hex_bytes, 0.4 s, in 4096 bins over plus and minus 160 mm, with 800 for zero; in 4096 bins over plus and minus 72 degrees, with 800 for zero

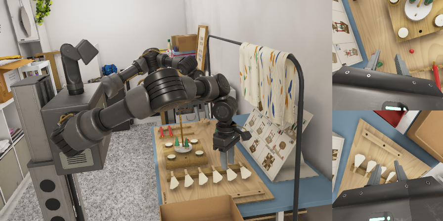R 165 526 891, 0 100 0, -64 0 -77, 37. L 135 518 1346, 8 93 -35, -89 22 40, 43. Base. Camera 1407, -3 32 95, 99 11 0

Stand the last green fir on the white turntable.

800800800800800800AA548268E9747DF86653D9CB800800800
